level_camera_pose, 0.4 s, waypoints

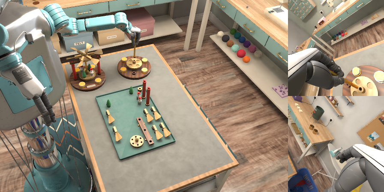R -266 593 500, 0 100 0, 71 0 -71, 96, tips 15 -12 123, 21 106 124, 4 106 125. L -13 1001 1381, 0 100 0, -63 0 -78, 0, tips 16 -41 125, 24 -53 126, 6 -54 126. Base. Camera 1208, 3 73 68, 100 -4 0
R433648375500600500571500429096t500500500i500500500m500500500 L497750595500600500437500422000t500500500i500500500m500500500 B500500500

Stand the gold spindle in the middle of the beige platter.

L496757595502600503437503423000t500492497i499505498m500505498
